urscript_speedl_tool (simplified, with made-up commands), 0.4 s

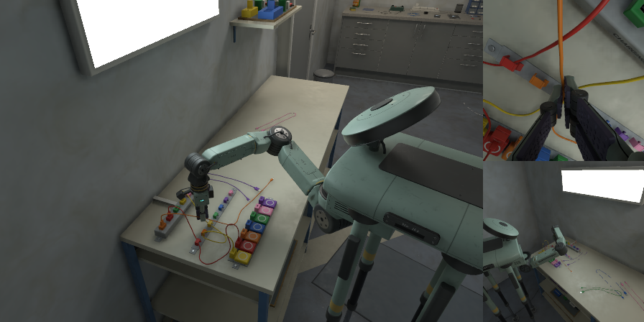R -157 893 904, 0 100 1, -23 -1 97, 2. Base. Camera 1810, 0 57 82, 100 1 0

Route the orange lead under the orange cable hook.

speedl(in_tool([0.005, -0.009, -0.018, 0.00, 0.00, 0.34]), a=5)
rq_move(255)
set_base([0.000, 0.000, 0.000])
